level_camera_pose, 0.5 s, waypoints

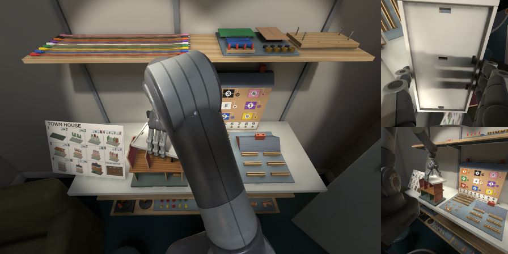R -123 629 564, -1 100 0, -31 0 -95, 149, tips 0 -87 177, 30 85 179, 0 85 179, -30 85 179. Base. Camera 889, 0 70 72, 100 0 0
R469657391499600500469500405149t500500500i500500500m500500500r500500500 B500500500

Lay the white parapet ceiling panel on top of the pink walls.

R471654380499600500469500405134t500526506i500486503m500485504r500487503
